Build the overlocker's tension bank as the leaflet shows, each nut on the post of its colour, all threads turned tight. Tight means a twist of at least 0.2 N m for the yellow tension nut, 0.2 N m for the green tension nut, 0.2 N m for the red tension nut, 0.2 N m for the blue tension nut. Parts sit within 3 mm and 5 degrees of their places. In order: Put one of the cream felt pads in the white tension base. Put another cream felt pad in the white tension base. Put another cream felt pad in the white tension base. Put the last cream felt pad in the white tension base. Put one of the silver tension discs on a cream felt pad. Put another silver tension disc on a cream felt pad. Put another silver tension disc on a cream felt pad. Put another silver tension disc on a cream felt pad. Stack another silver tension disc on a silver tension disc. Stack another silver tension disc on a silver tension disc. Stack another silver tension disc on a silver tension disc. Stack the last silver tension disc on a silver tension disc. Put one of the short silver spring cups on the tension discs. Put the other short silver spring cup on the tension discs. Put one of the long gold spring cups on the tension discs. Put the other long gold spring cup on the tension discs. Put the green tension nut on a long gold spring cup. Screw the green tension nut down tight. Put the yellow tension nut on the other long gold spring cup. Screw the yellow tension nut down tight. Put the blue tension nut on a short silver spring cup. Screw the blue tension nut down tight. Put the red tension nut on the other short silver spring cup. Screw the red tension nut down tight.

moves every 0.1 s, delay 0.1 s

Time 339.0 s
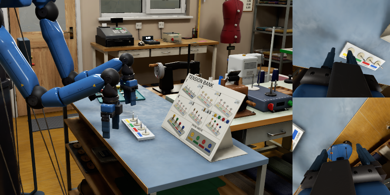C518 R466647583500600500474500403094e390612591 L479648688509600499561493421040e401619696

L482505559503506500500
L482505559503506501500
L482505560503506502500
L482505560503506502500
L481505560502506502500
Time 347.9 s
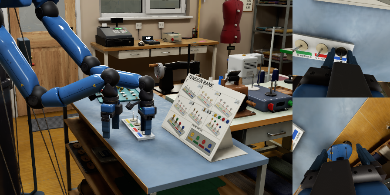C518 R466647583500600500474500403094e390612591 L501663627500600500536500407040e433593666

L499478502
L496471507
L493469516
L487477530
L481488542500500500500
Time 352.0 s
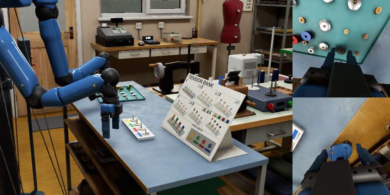C518 R466647583500600500474500403094e390612591 L434664776500600500536500407040e386621714

L500503500500500500483
hold
hold
hold
L500500500
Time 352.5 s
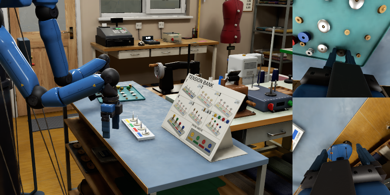C518 R466647583500600500474500403094e390612591 L434666777500600500536500407029e386621714

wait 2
L500498500
L500495500
L500489500
L501484497
L506481487501500499500
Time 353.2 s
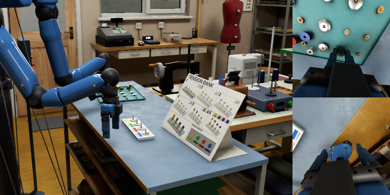C518 R466647583500600500474500403094e390612591 L434664776500600500536500407029e386621714

L511481474
L517486462501500499500
L521492453501500498500
L523496448501500497500
L524497446500500497500
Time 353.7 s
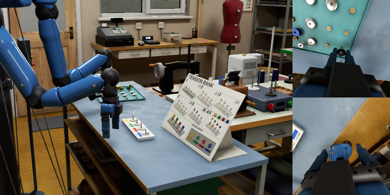C518 R466647583500600500474500403094e390612591 L442656761502600503536502407029e384622708

L525497445499500498500
L525497445499500498500
L524497445498500498500
L524497444
L525496444498500498500
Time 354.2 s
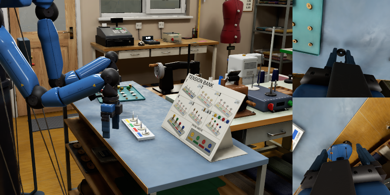C518 R466647583500600500474500403094e390612591 L455654731506600503536501407029e382623702

L525496445498500498500
L525496445498500498500
L525495444498500499500
L525493444497500499500
L525491445
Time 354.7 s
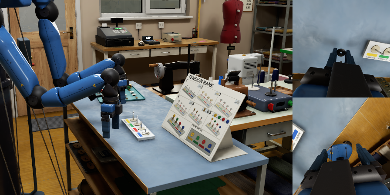C518 R466647583500600500474500403094e390612591 L469652700508600501536498407029e390622699

L525493445498500500500
L524496444499500502500
L524498444499500504500
L524499445500501504500
L523500447500500504500
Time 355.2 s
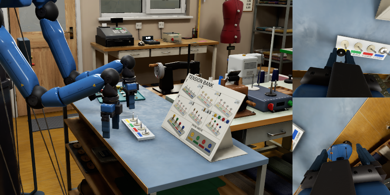C518 R466647583500600500474500403094e390612591 L483649670505600499536497407029e407617691

L522501449500500503500
L520503455500500502500
L516505464
L511508476
L506509486
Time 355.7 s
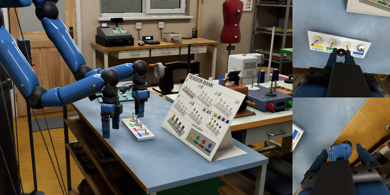C518 R466647583500600500474500403094e390612591 L494651645500600500536501407029e423606677

L503507494
L501504499
hold
hold
hold
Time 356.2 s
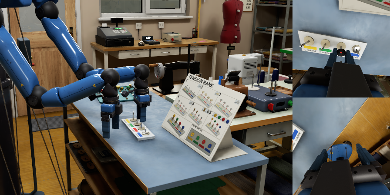C518 R466647583500600500474500403094e390612591 L496654641500600500536500407029e424605676

L500501500
L500503500
L500504500
L500505500
L499508500
L499513500
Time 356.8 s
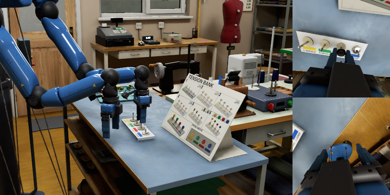C518 R466647583500600500474500403094e390612591 L496656641500600500536500407029e424605676

L500516500
L500516500
L500511500
L500506500500500500511
L500503500
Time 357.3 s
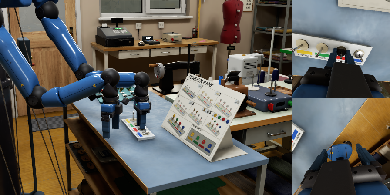C518 R466647583500600500474500403094e390612591 L496663641500600500536500407029e424605676

hold
hold
hold
hold
hold
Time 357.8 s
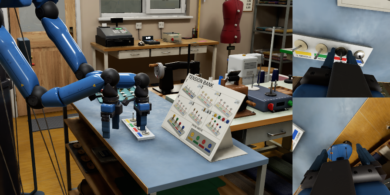C518 R466647583500600500474500403094e390612591 L496664641500600500536500407040e424605676

L499497500
L499494500
L500487500
L500479501
L498471507
L495469516
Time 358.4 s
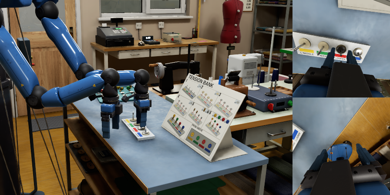C518 R466647583500600500474500403094e390612591 L496658641500600500536500407040e424605676

L490477530
L486487543500500500500
L484496553500500499500
L483501558500500498500
L482503559500500497500
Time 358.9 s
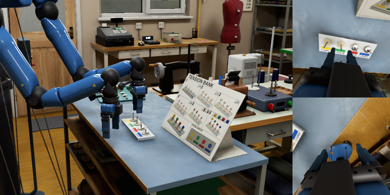C518 R466647583500600500474500403094e390612591 L490648659501600499536499407040e416611685

L482503559500500496500
L481503560500500497500
L481504560501500498500
L482505560502500499500
L482505560
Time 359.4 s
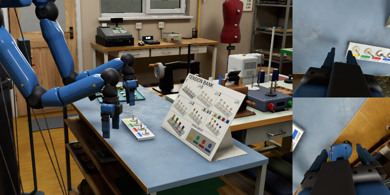C518 R466647583500600500474500403094e390612591 L479650692507600499536496407040e401619698

L481504560502500500500
L481504560503500500500
L481504560
L481504560502500502500
L480504560
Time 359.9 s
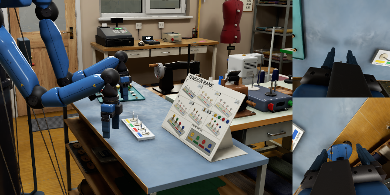C518 R466647583500600500474500403094e390612591 L469652724508600501536498407040e392621704

L481504561501500503500
L481504560500500503500
L481504560500499503500
L480504560500499503500
L480503560500500503500
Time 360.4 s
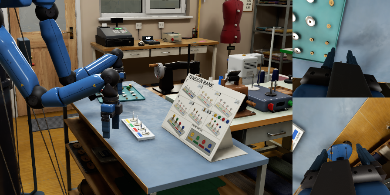C518 R466647583500600500474500403094e390612591 L458654756503600501536500407040e394620712

L481503558
L483503555500500501500
L485504548
L487504541
L491505529
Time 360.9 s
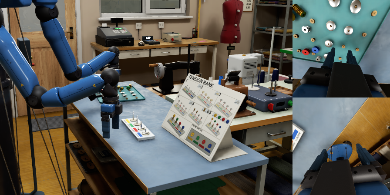C518 R466647583500600500474500403094e390612591 L448656786500600499536499407040e398616727

L494505518
L497504508
L499503502
L500502500
hold
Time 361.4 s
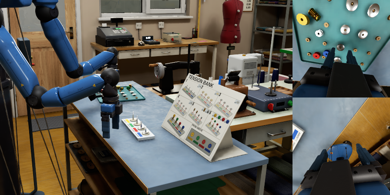C518 R466647583500600500474500403094e390612591 L445658795500600500536500407040e398614731

hold
L500501500
L500504501
L500510501
L500514502
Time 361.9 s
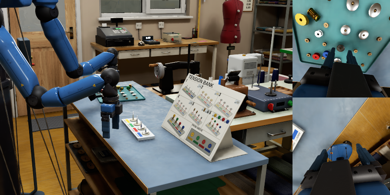C518 R466647583500600500474500403094e390612591 L445660795500600500536500407040e398614731

L500514501
L500511501
L500507500
L500504500500500500483
hold
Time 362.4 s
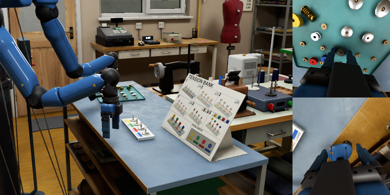C518 R466647583500600500474500403094e390612591 L445666796500600500536500407040e398614731

hold
hold
hold
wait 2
L499498500
L499494500
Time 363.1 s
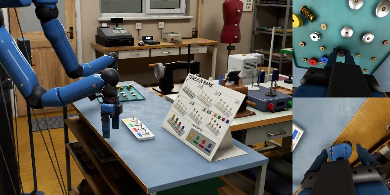C518 R466647583500600500474500403094e390612591 L445666796500600500536500407029e398614731

L500487499
L501482495
L506481482
L510482468
L514487455
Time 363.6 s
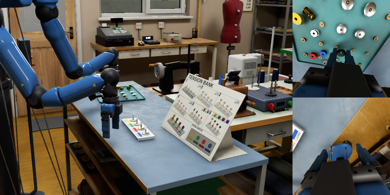C518 R466647583500600500474500403094e390612591 L447658790500600500536500407029e398615730

L517493445500500500500
L518496441500500499500
L519497439500500498500
L519497439501500498500
L519497439501500497500
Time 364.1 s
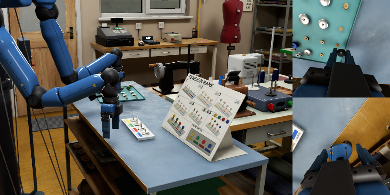C518 R466647583500600500474500403094e390612591 L457655760502600502536501407029e395619715

L520496439500500497500
L520496439499500497500
L520497439
L519497439498500498500
L519496439
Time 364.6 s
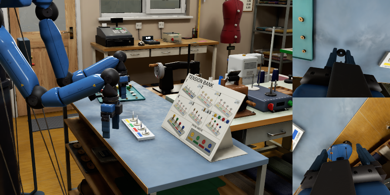C518 R466647583500600500474500403094e390612591 L468653726506600503536501407029e392621705

L519496438498500499500
L519495438
L520494439498500499500
L520495439497500501500
L519495439498500502500
